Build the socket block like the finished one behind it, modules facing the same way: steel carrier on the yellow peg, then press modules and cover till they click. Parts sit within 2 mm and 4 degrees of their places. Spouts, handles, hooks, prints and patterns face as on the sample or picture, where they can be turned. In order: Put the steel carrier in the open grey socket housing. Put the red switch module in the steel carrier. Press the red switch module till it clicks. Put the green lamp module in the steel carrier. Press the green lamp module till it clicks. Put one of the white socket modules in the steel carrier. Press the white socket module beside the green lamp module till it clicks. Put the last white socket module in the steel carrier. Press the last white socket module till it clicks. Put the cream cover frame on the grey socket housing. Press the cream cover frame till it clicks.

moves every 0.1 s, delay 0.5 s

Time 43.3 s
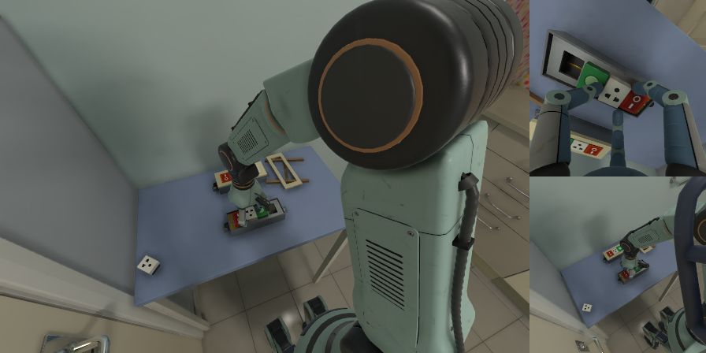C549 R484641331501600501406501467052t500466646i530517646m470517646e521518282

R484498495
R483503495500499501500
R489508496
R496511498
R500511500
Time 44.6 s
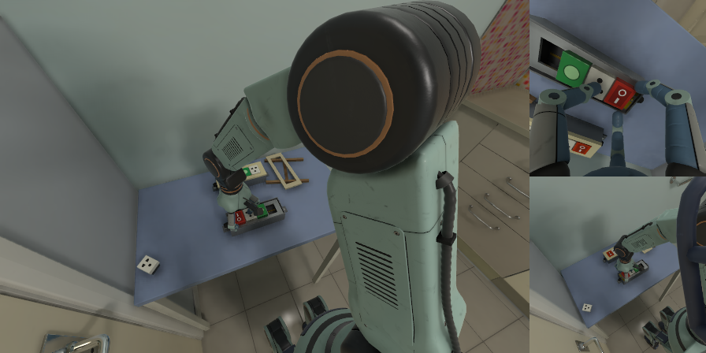C549 R476643329502600502406503466056t500465644i532518646m468518646e517519283

R483483490498504504500t500508498i488493497m511494497
R471476483499507504500t500508498i490494497m510494497
R460481476499513503500t500498502i505503502m495503502
R454491473498518503500t500495502
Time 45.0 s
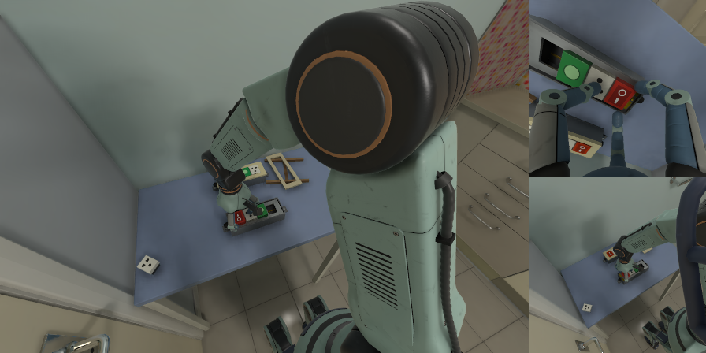C549 R476642329503600502406504466055t500465646i531518646m469518646e517519282

R450497472498520503500
R450499471498520503500
R450500471498520503500
R450501471497521504500
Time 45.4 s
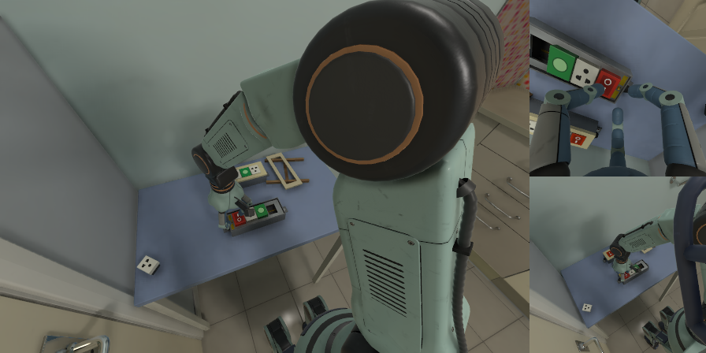C549 R469636324500600501404500471036t500471644i521512644m479512644e518517279

R451502471497521504500
R452503472497519503500
R455508474497516502500
R463513478498511502500
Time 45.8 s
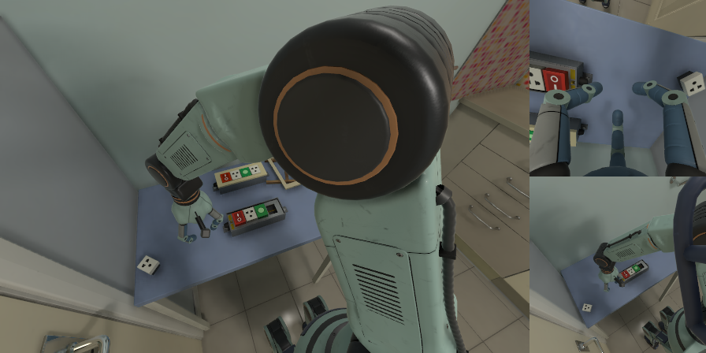C549 R449633312496600499400496499051t500466646i529516647m471517646e511519277

R476516486499506502500
R489515494
R497509499
R500504500
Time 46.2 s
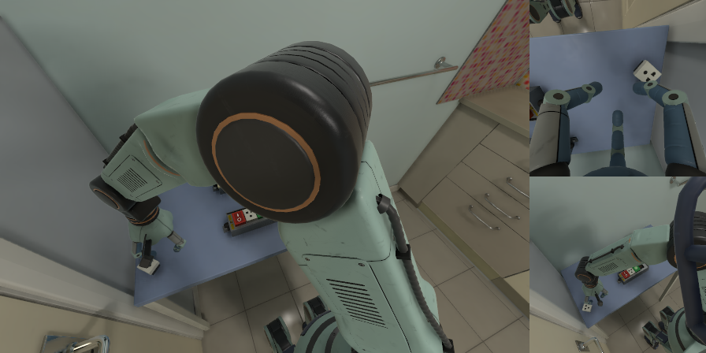C549 R424634299491600497406493532052t500466646i529517647m470517646e497526275

hold
hold
hold
R500508500500500499500
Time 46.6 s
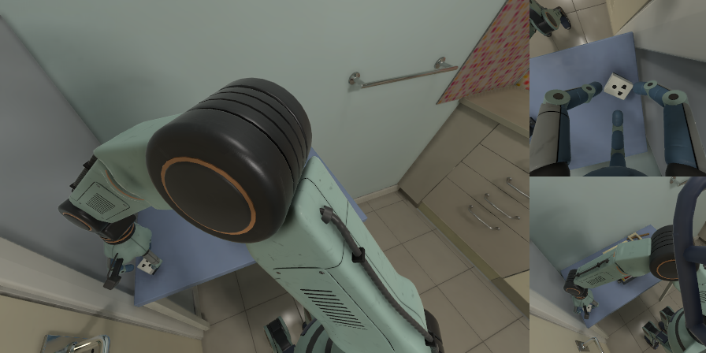C549 R416640294490599497409492540052t500466646i529517647m470517646e491530275

R500515500
R499517500
R500516500
R500510500
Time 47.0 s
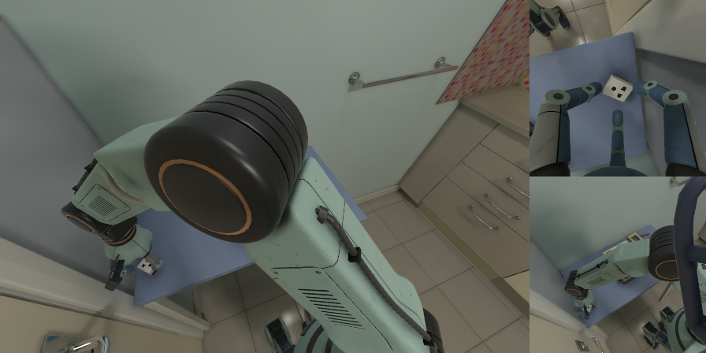C549 R416641293489599496409491540052t500466646i529517647m470517646e491530275

hold
hold
Rt500506500i495497500m505497500
Rt500512500i490494500m510494500
